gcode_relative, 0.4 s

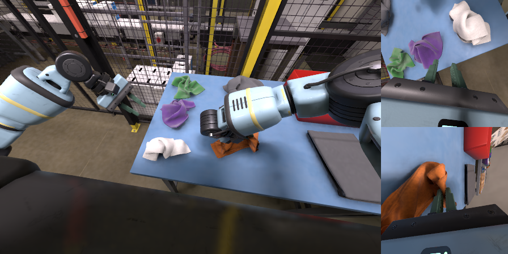R 491 -184 58, 24 -80 -55, 16 -53 83, 8. L 496 259 142, 16 -49 -86, -71 55 -44, 31. Base. Head 8 54. Camera 186 11 501, 57 9 -81, 15 -99 0

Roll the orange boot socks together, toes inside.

T1 G91 G1 X-2.3 Y7.8 Z-14.0 A3.4 B1.2 C2.4 S7.7
